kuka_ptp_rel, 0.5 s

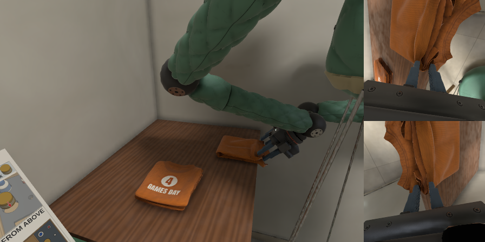R joints -30 36 -11 121 28 -37 -95, 459 -285 33, 61 35 -71, 62 35 70, 21. L joints 58 -6 -127 101 30 -110 65, 398 -160 35, 61 34 -71, -62 -35 -70, 21. Torso joints 943. Base. Camera 26 562 501, 71 -59 -38, -65 -76 -4

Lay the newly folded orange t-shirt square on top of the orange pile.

R: PTP_REL {A1 -2.95, A2 1.13, A3 1.61, A4 1.90, A5 0.11, A6 2.02, A7 0.41}
R: GRIP(26.7)
L: PTP_REL {A1 -0.59, A2 -1.21, A3 0.25, A4 0.85, A5 -0.04, A6 -3.04, A7 0.84}
L: GRIP(27.4)
